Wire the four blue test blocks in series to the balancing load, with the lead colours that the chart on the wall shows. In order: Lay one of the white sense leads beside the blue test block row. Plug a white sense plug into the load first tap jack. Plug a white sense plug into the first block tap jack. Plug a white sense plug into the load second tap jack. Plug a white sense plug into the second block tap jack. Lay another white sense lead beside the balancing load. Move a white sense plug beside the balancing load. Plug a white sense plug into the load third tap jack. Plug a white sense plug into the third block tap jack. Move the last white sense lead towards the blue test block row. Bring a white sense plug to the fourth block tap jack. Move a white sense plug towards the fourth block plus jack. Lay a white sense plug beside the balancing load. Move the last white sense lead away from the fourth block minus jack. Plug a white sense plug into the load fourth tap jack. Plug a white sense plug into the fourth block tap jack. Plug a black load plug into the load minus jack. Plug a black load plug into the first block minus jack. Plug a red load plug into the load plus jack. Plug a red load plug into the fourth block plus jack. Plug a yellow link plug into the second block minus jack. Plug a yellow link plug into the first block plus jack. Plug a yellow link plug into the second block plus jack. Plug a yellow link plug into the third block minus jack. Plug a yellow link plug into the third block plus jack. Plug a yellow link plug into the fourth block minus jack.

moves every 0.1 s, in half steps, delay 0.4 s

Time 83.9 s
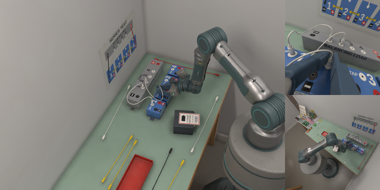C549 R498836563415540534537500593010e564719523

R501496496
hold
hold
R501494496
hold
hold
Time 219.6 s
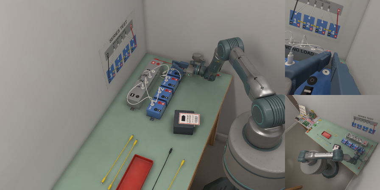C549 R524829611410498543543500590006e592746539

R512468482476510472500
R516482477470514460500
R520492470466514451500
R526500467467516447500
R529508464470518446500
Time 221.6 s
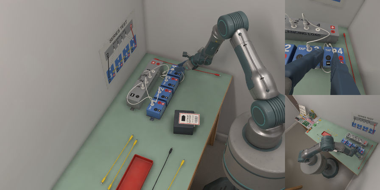C549 R533827599444568546563500577026e585700525

R487498520531484544500
R490504514530486540500
R496516507524490530500
R498528501516494520500
R498530500510498511500
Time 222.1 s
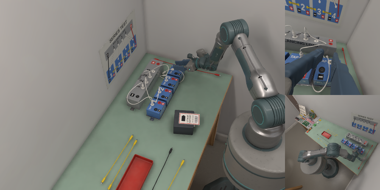C549 R529826606419536547551503586026e591719534

R500530500503500505500
R500518498
hold
hold
R497496493500500500486
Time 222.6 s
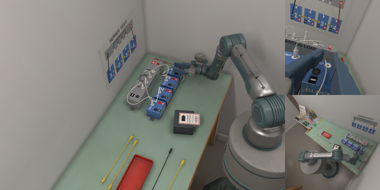C549 R527832609410508543544499590026e594742539

R495496488500500500483
R495496486
R497496487
R498498491
hold
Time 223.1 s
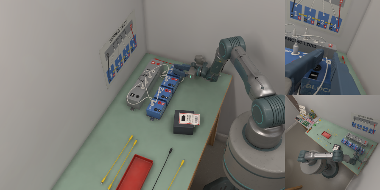C549 R527835609410508544544499590026e594745539

hold
R500496498500500500492
hold
hold
hold
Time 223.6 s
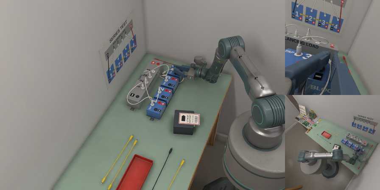C549 R526835607410508544544499590008e593744539

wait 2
R501484496
R501470496
R500450498
R500436498
R499424498
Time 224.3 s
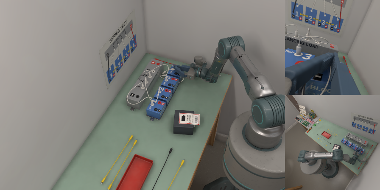C549 R526835607410508544544500590000e593744539

R499422498
R500446498
hold
hold
hold
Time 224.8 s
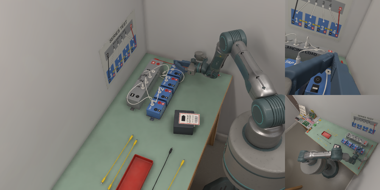C549 R526822607411508544544499590000e593732538

R510512502506498510526
R519532505510498517500
R519554505507500514500
R508558500
R501556496
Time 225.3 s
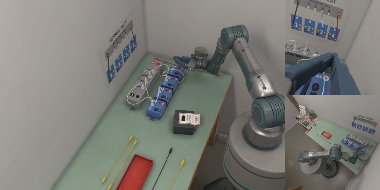C549 R526816607410508544544500590000e594726537

R499552496
R500540498
R501526496
R497510487
R491502477
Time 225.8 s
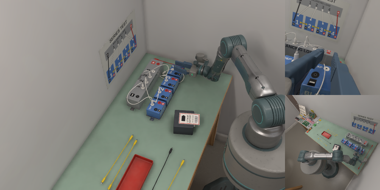C549 R529829608410499543543499590026e595744540

R488496472
R489496471
R488496472
R491498477
R495498486
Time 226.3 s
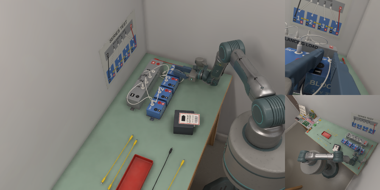C549 R528835607410499543543499590026e594750540

R499496494
hold
hold
hold
R519496488
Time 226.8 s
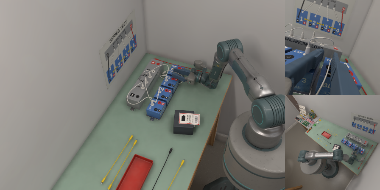C549 R525836601410499544544499590026e592749539

R540496479
R555496474499506498500
R555498474499512496496
R547504476496516493500
R537512482494518490500
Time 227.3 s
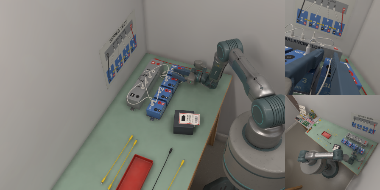C549 R526836600410499543543499590026e592748539

R523524489491518487500
R511534496489518485500
R503540503491520486500
R499540504493518488500
R497526503494512492500
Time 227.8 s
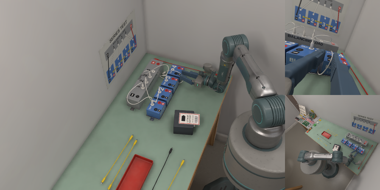C549 R539837595415505553553499585022e598742540

R493506503
R496498501
hold
hold
hold
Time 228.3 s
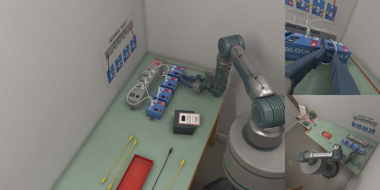C549 R540846596425518564565499576022e592742539

R502496500502514500490
R505496505502528500487
R507496506500536500500
R513496507500532500500
R511496505500520500500
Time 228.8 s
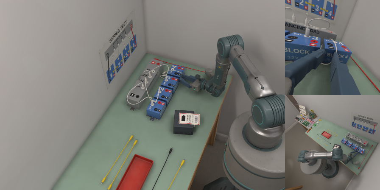C549 R540847596426518565566499575022e592742539

hold
hold
R500498498
hold
hold
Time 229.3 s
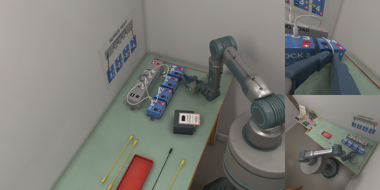C549 R542846598443518580582500558008e582741536

R507490489500498500500
R511482480500494500514
R517474471500492500500
R520470466500490502500
R520470468501490502500
R517476473502492500500
R508486483
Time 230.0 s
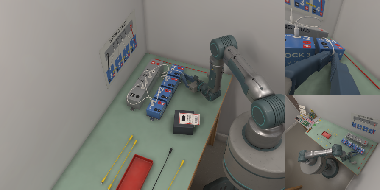C549 R543845597442518579581500559008e583740536

R502492492500498500500
hold
hold
hold
hold
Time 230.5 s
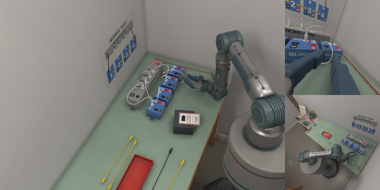C549 R547840590437518575577500564022e589734537

R498480475
R491462451500496498500
R477452423501478494500
R464456411504458491500
R463466415514442491500
R464476426525432491500
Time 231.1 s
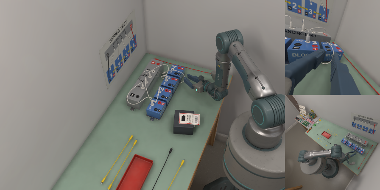C549 R547838587436518575576500565022e589733537

R468482435533428491500
R469480441537430492500
R472480452543434494500
R473480465547436495500
R484484490551440494500
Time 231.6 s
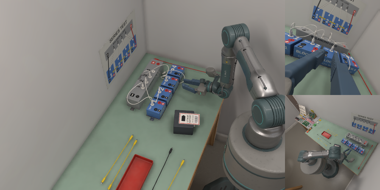C549 R538829567412517544542485590022e594724537

R493488513555444495500
R502492525557448493500
R506496528558448491500
R508498529556450489500
R510500529556450489500
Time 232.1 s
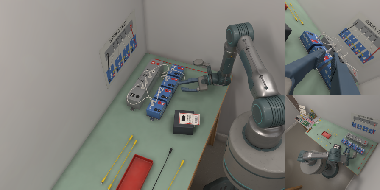C549 R532825560401516497489447584022e599724538

R512502528555450486500
R514502528555448486500
R515502530553448484500
R515502532552446481500
R515502532550446481500
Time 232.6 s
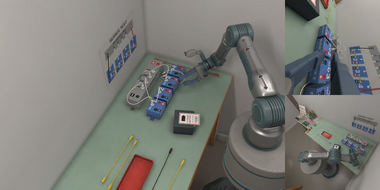C549 R534825568413535465453418534022e599725538

R517504533548446479500
R520504536546444478500
R521504540545442476500
R522506546543444475500
R522510553540448477500
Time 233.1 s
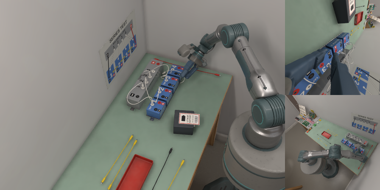C549 R538827577442566453440426470022e593723536

R522522557531462481500
R518536554521478489500
R511546533512492495500
R502544509
R497526495
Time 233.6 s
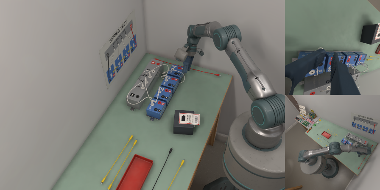C549 R543829590479591464456459420022e584724534

R499508494
hold
hold
hold
hold
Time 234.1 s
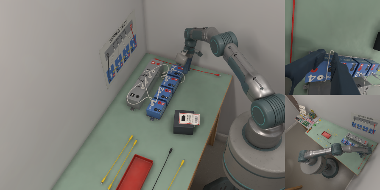C549 R544839596485594470459466415022e582735535

R498512491
R495526486
R492540482
R492542484
R494540484
R495528486
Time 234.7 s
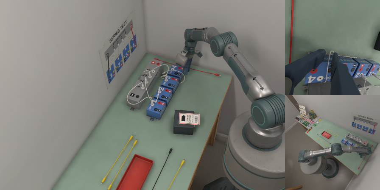C549 R544841595485594470459466415022e582735535

R496516489
R498508491
R499502496
hold
hold
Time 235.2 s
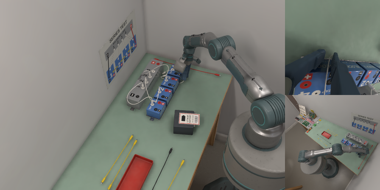C549 R542850592485594470459466415022e580740535

R500496498500500500487
hold
hold
hold
R501496496502500500492
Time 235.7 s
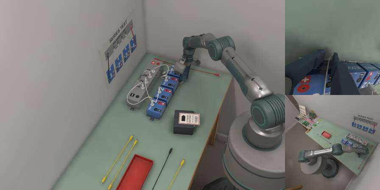C549 R542852592485594470459466415022e580741535

hold
hold
hold
R508492494
R514486491
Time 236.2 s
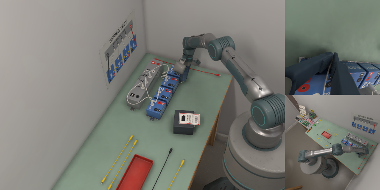C549 R542852592485594470459467415000e580741535

R523478489
R526472486
R524464487
R519458488
R514460493
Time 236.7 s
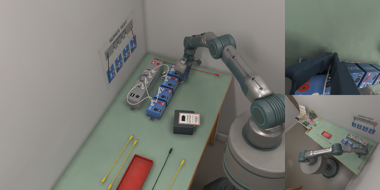C549 R544850591485594470459467415000e581738535

R510466494
R505480495
hold
hold
hold
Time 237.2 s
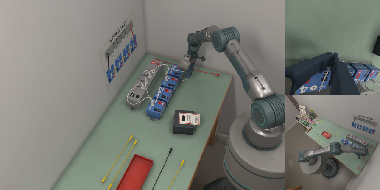C549 R549842589484594471459467415000e583727534

R498488501
R495478505
R487462511
R482450516
R478438522502500499500
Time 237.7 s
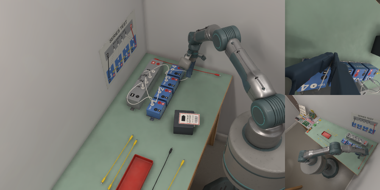C549 R549840589485594470459467415000e584725534

R478434524505500497500
R478432524507500496500
R478432522509500496500
R483430519512500495500
R488428518514500495500
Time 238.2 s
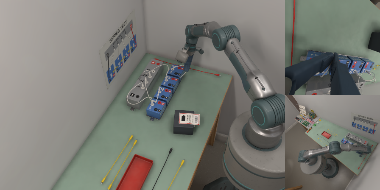C549 R545829594485595471459468415000e583724533

R493426513514500493500
R498426508514500493500
R508424502514500493500
R515424497514500495500
R524428493512500495500
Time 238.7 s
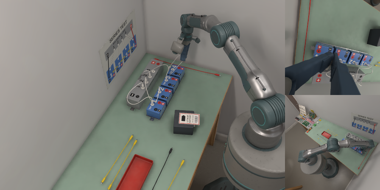C549 R540812600490598480458478412000e580716530

R532434487512500493500
R537440482512500493500
R540442477512500495500
R545446476509500496500
R547450474507500496500
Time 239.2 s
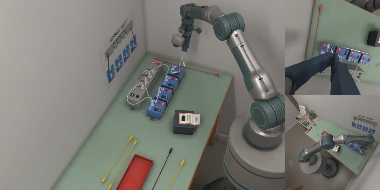C549 R544793600495600492457491410000e581700523

R541458475
R534464477
R527474482
R522480487
R513488491
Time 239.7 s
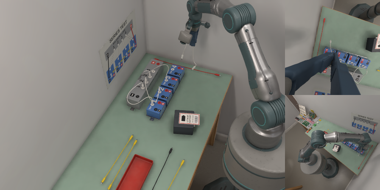C549 R555780595499600501456501410000e587683513

hold
hold
hold
hold
hold
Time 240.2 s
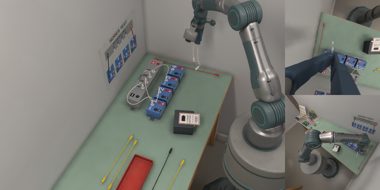C549 R560775592500600501456501410000e590677508

hold
hold
hold
hold
hold
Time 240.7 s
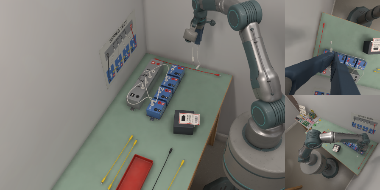C549 R560776592500600501456500410000e590677508

hold
hold
hold
hold
hold
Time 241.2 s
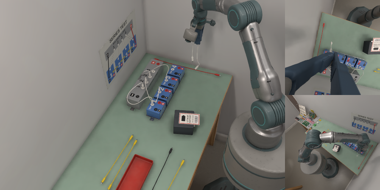C549 R560776592500600501456500410000e590677508

hold
hold
hold
hold
R508496492500498500500
R515498487500496500500
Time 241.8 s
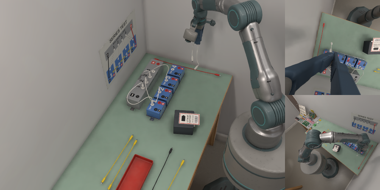C549 R560776592500600501456500410000e590677508

R527498482500486500500
R536500478502472500500
R548506470500452500500
R555510466500432500500
R558518464500422500500
R555522466500420500500
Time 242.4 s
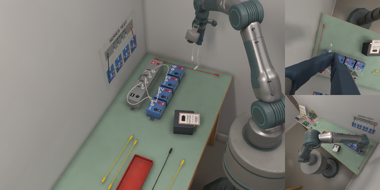C549 R563776590500600500460500408000e592675507

R551534467500420500500
R542542471500420500500
R529552472500422498500
R516558475500428498500
R500560475500450500500
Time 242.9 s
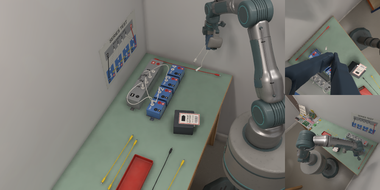C549 R576780583499600501517501402000e598669502

R487560476500472500500
R475558476
R469554476
R464552479502500500500
R461552483
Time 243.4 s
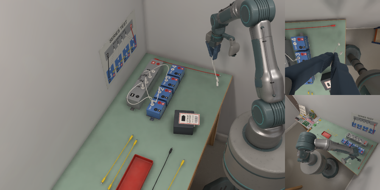C549 R582794576499600500572501431000e600670504

R459552484
R458552486
R459552490
R458552494
R458552496
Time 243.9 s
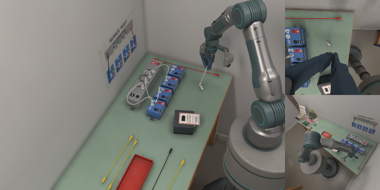C549 R574810572500600501576501435000e594676509

R457552498
R459552499
R461554501
R462556503
R464556504
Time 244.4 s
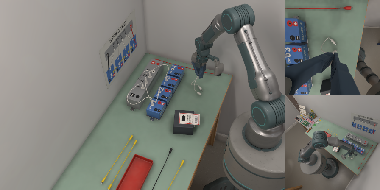C549 R563824570500600501576501435000e585686514

R466554504
R469554503
R474548504
R479540503
R485528503
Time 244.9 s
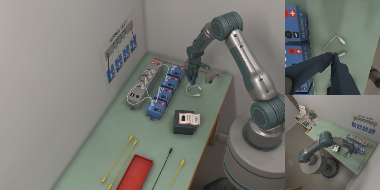C549 R552839571500600500576501435000e577698520

R490522500
hold
R499502498
hold
hold
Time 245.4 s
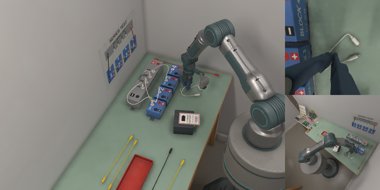C549 R546851573499600500576501435000e572709523

hold
hold
R500496498500500500526
hold
hold
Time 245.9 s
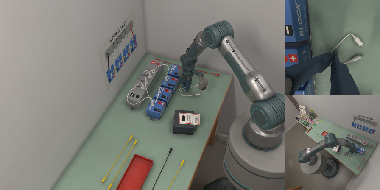C549 R545853573499600501576501435000e571711524

hold
hold
hold
R503496495
R508494492
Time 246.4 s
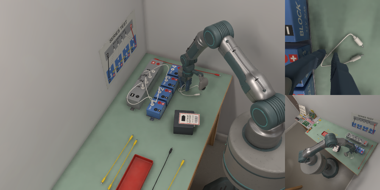C549 R545853573499600501576501435026e571711524

R511484490
R511468490
R511454490
R514444485
R516444483
